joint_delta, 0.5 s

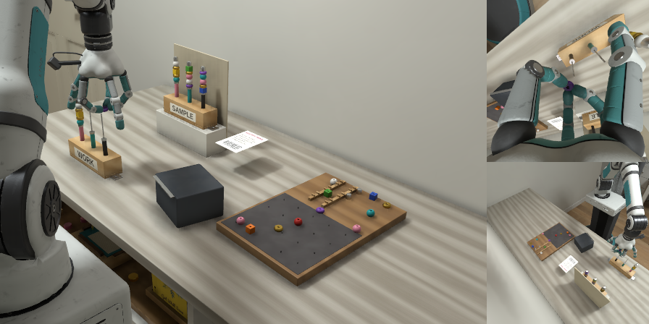R joints -48 33 82 0 65 42, 467 452 165, 0 -1 -100, 99 11 0, 12, tips 0 -15 132, 89 -29 145, 9 11 132, -7 11 132, -90 -29 145. Torso joints 615. Base. Camera -111 -565 622, 64 62 -46, 71 -70 3

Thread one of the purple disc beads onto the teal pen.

R463571384504542539488t500506495i501500499m498495496r501496498l500500500 B500500500
